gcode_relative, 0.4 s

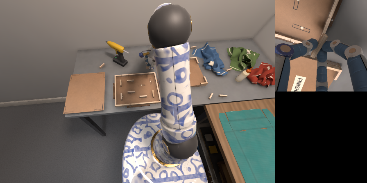R 524 14 97, 0 16 -99, 99 -16 -3, 5, tips 0 -15 147, 7 6 145, -6 6 145. Base. Head -6 60. Camera 6 145 702, 49 -5 -87, -10 -100 0

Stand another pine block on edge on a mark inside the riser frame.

G91 G1 X-58.4 Y48.9 Z-34.9 A1.2 B2.0 C7.7 S0.0
